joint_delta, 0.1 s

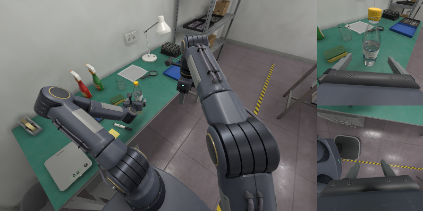R joints -63 63 -31 38 13 98 122, 419 215 342, 0 0 -100, 98 22 0, 64. L joints 95 45 54 126 1 -52 -53, 404 545 111, 72 55 -43, 61 -79 -1, 110. Torso joints 533. Camera 33 52 744, 51 41 -76, 62 -78 0

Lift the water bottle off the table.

R508531498454514516558500 L494514497492493487502500
